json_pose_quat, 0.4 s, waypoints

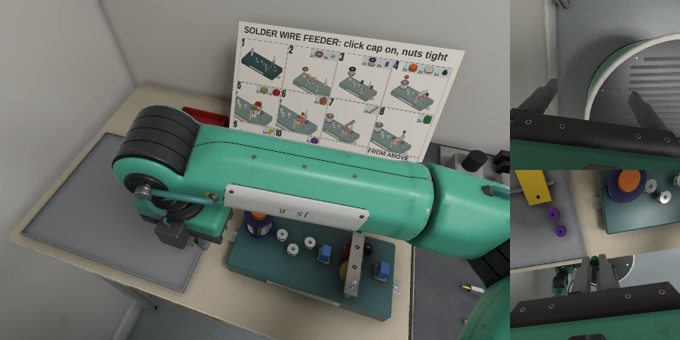R 424 -46 1004, 0 1 -100, -10 -99 -1, 13. L 185 247 432, 16 -1 -99, -20 -98 -2, 110. Camera 262 -185 1434, 58 16 -80, 22 -97 -3
{"right": {"position": [0.424, -0.046, 1.004], "rotation": [0.005, -0.999, 0.050, -0.002], "gripper": 0.013}, "left": {"position": [0.185, 0.247, 0.432], "rotation": [0.003, -0.992, 0.101, -0.078], "gripper": 0.110}}

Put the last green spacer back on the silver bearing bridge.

{"right": {"position": [0.423, -0.194, 1.008], "rotation": [0.002, -0.999, 0.051, -0.001], "gripper": 0.000}, "left": {"position": [0.185, 0.247, 0.433]}}
